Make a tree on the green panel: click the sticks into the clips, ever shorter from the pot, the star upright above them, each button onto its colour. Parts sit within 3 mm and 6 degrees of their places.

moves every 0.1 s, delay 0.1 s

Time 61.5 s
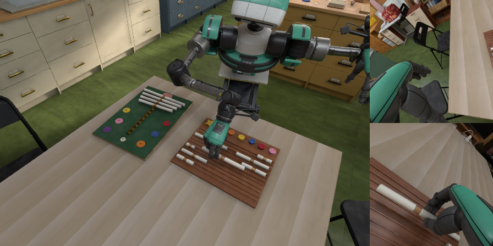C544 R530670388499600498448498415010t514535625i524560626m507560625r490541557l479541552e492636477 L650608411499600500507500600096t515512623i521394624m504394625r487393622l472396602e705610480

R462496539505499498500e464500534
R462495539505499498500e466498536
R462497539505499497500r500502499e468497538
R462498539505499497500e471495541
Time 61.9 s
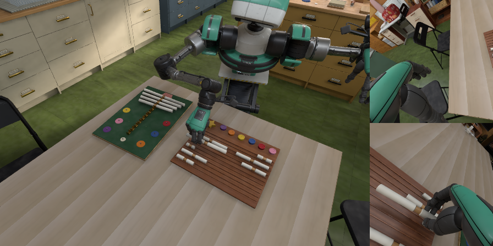C544 R515667404502600504449505414010t514535625i524560625m507560625r490541556l478542551e476636491 L650608411499600500507500600096t515512623i521394624m504394625r487393622l472396602e705610480

R461499539505499498500e474492543
R461499539505499498500
R462500539505499497500
R463500538505499497500
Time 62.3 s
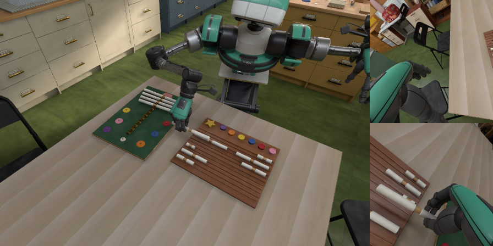C544 R499667421506599511450512414010t514535625i524560625m507560625r490543556l478542551e465633509 L650608411499600500507500600096t515512623i521394624m504394625r487393622l472396602e705610480

R462501538504499497500
R462501538504499498500
R462501539504499498500
R463502538505499497500
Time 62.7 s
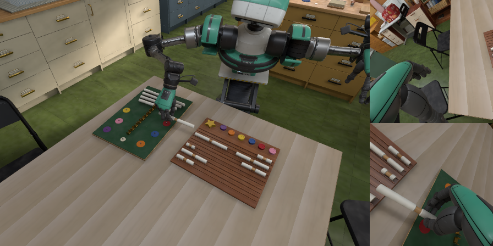C544 R483667437509598516452519414010t514535625i524560625m507560625r490543556l478542551e458626529 L650608411499600500507500600096t515512623i521394624m504394625r487393622l472396602e705610480

R463503538505499497500
R463505538504499498500
R463506537504499498500
R465507535504499497500e508480529
